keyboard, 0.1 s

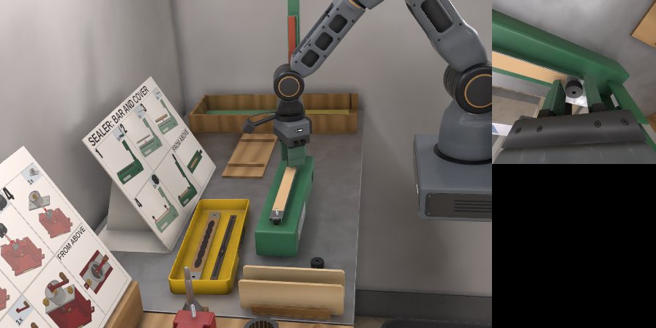R 65 608 1326, 0 100 -1, -35 1 94, 34. Base. Camera 1559, -3 42 91, 100 8 0

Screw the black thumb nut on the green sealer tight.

> x34
